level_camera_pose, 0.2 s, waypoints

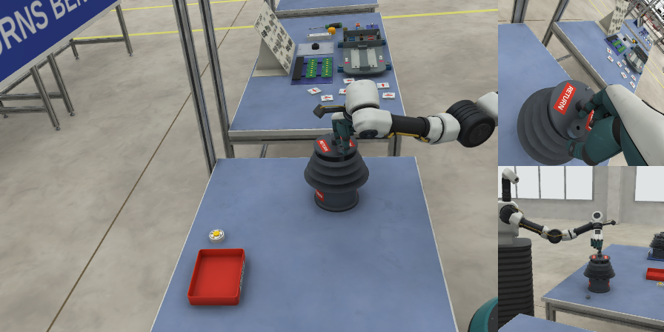R 180 696 1092, 0 100 0, -17 0 99, 23, tips 15 21 124, 15 73 126, 6 44 74, -10 41 66, -21 40 60. Base. Camera 923, -7 56 83, 99 12 0
R545674523500600500483500599023t500500500i500500500m500500500r500500500l500500500 B500500500

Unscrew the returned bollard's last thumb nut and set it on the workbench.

R545674523500600500483500599015t500505500i500495500
